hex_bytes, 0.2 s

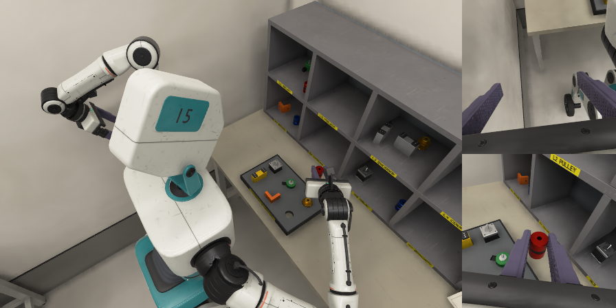R 269 840 584, 9 51 86, 99 0 -10, 29. L -431 746 715, 44 85 30, 56 0 -83, 128. Camera 1847, -4 78 62, 100 5 0

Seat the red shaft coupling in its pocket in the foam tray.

5E26DE78C94580975CFF1800800800800800800000
